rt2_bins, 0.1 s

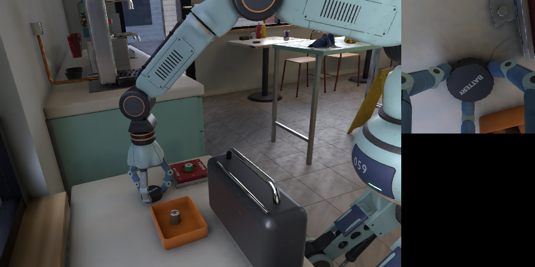R 588 -110 17, 1 1 -100, -77 64 0, 49, tips 0 -30 146, 30 17 146, -29 16 146. Base. Camera 526 574 458, -11 -92 -39, -99 15 -6

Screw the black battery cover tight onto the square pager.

0 128 128 134 128 128 128 194 128 128 128 128 128 128 128 128 128 128 128 128
